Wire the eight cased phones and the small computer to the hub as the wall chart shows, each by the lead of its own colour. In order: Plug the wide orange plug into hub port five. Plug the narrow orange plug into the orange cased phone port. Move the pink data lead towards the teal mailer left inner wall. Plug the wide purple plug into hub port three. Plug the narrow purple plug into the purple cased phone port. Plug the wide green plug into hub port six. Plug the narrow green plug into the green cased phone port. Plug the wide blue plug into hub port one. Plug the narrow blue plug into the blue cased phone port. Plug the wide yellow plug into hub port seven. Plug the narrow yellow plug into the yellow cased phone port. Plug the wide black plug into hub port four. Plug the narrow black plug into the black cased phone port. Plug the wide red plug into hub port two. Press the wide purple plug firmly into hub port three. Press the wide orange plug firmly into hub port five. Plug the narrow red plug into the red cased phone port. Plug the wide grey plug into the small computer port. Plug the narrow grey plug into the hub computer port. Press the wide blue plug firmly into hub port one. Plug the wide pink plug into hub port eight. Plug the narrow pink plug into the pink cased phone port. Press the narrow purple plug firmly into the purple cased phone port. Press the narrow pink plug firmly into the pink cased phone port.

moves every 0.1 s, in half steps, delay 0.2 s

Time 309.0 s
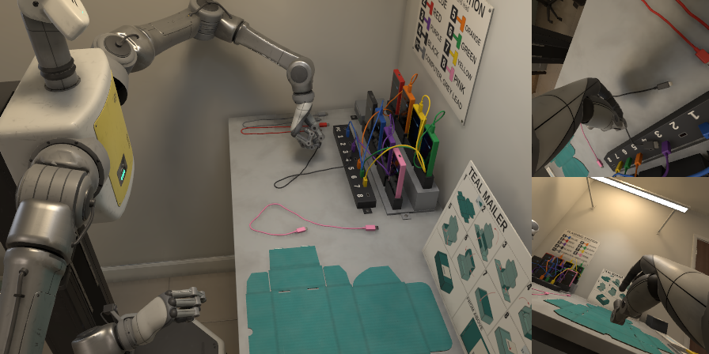C541 R455733414581544538547412502009t517533622i518568624m507547581r489544571e396688322 L530739563565570471574433507000t522443612i519438624m507452569r489454561e446654610

hold
Lt499502501i500505497
L498498499503506499500t499502500i500502498
L503500495509514500500t499505500i500497498
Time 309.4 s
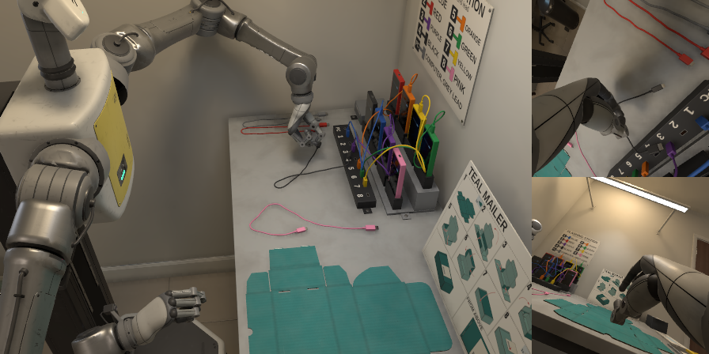C541 R455733413581544538547412502009t517533622i518568624m507547581r489544571e396688322 L529739564563572472575434498000t519454622i519442625m506454580r490457571e447653610

L506502492514522502500t498509501i499493499
L509502491516524503500t498509501i499491500
L506504492516524503500
L506502492516524503500
